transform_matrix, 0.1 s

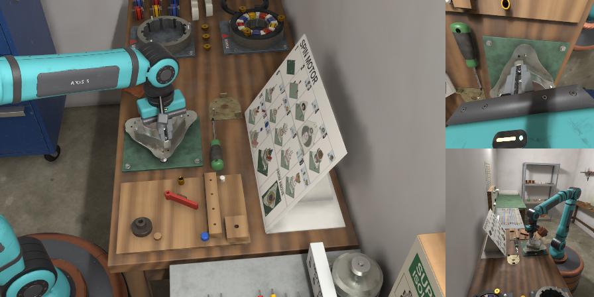R 510 57 881, 0 0 -100, -100 8 0, 8. Camera 233 -841 1801, 30 62 -73, 89 -46 -1
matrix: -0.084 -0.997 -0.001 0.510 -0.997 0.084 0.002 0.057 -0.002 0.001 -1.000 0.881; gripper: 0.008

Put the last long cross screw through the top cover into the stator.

matrix: -0.083 -0.997 -0.001 0.510 -0.997 0.083 0.003 0.057 -0.003 0.001 -1.000 0.881; gripper: 0.018
